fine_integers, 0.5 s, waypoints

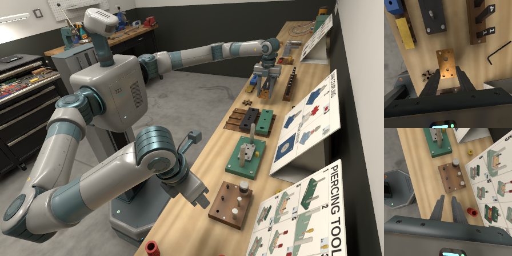R 642 -338 129, 15 31 -94, 90 -44 0, 23. L 669 444 53, 0 0 -100, 100 -6 0, 50. Base. Camera 815 -636 629, -41 70 -59, 89 44 -10
64247,-33848,12860,-24779,-15524,-4325,2343,66940,44398,5272,-22870,-21530,21,4988,0,0,0

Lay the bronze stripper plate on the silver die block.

64246,-33833,12850,-24773,-15521,-4330,2343,63742,35078,7393,-28737,-12662,17,3970,-5,13,2
